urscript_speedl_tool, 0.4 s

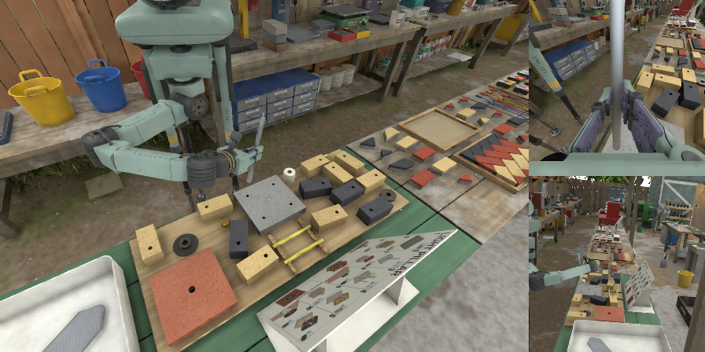R -25 504 620, 49 38 78, 84 0 -53, 14. Base. Camera 715, 1 70 71, 100 -1 0

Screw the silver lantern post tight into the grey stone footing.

speedl(in_tool([0.003, 0.135, -0.059, -0.32, 0.72, 0.07]), a=5)
rq_move(255)
set_base([0.000, 0.000, 0.000])
